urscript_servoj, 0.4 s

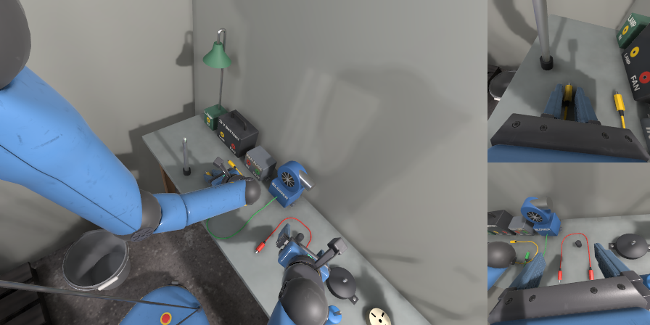R joints -31 -8 111 4 -53 -172, 477 37 988, 62 44 -65, 45 -88 -16, 94. L joints 3 4 68 -53 -85 -71, 402 409 840, -15 79 -60, 98 18 0, 26. Torso joints 802. Camera 173 -36 1554, 40 49 -77, 86 -49 14
servoj([-0.5442, -0.1476, 1.9307, 0.0628, -0.9224, -3.0100]) # right
rq_move(0) # right
servoj([0.0510, 0.0749, 1.1818, -0.9182, -1.4863, -1.2394]) # left
rq_move(184) # left
set_torso([0.802])

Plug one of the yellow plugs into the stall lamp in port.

servoj([0.0513, 0.0750, 1.1824, -0.9186, -1.4866, -1.2402]) # left
rq_move(255) # left
